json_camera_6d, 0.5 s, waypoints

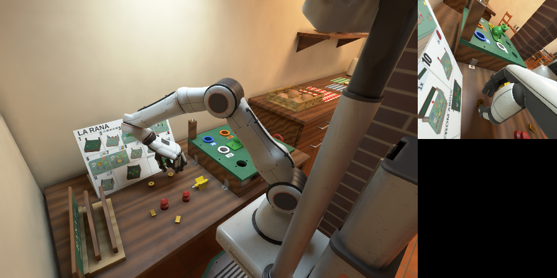R -185 143 1002, -5 85 52, 99 -5 16, 35, tips 22 39 176, 33 94 178, 9 96 177, -14 57 93, -30 55 83. Base. Camera 705, 5 -85 -52
{"arm": {"position": [-0.185, 0.143, 1.002], "rotation": [-0.161, -0.521, 0.838, 0.986, -0.045, 0.161], "gripper": 0.035, "thumb": [0.022, 0.039, 0.176], "index": [0.033, 0.094, 0.178], "middle": [0.009, 0.096, 0.177], "ring": [-0.014, 0.057, 0.093], "little": [-0.030, 0.055, 0.083]}, "base": [0.000, 0.000, 0.000]}

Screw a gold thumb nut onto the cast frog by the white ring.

{"arm": {"position": [-0.186, 0.168, 1.017], "rotation": [-0.161, -0.521, 0.838, 0.986, -0.046, 0.161], "gripper": 0.040, "thumb": [0.022, 0.036, 0.177], "index": [0.034, 0.098, 0.179], "middle": [0.009, 0.097, 0.178], "ring": [-0.014, 0.057, 0.094], "little": [-0.030, 0.055, 0.084]}, "base": [0.000, 0.000, 0.000]}
